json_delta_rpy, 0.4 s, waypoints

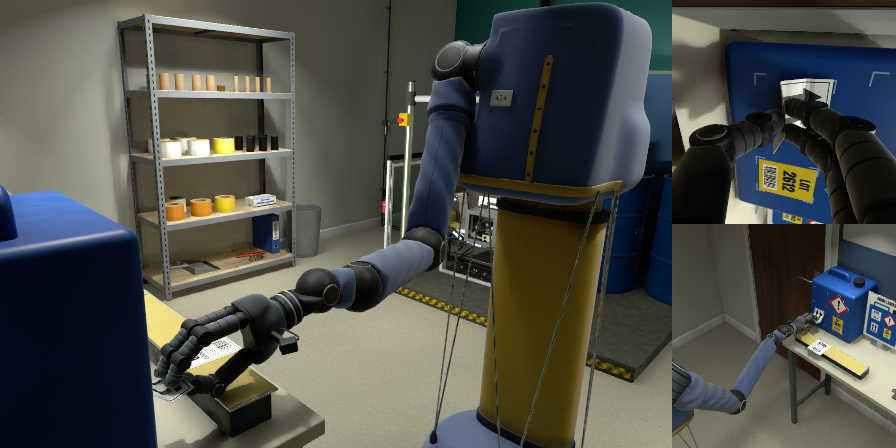R 1123 -4 109, 97 -4 -22, 22 -1 98, 0, tips 0 -10 176, 15 8 178, -15 8 178. Base. Camera 1397 573 482, -69 -68 -25, -71 71 1

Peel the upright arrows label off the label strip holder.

{"arm": {"position": {"x": 2.5, "y": -2.3, "z": -2.0}, "rotation": {"roll": 1.5, "pitch": 1.1, "yaw": 0.0}, "thumb": {"thumb_x": 0.0, "thumb_y": 5.8, "thumb_z": -2.7}, "index": {"index_x": 0.0, "index_y": -3.6, "index_z": -1.2}, "middle": {"middle_x": 0.0, "middle_y": -3.9, "middle_z": -1.3}}}
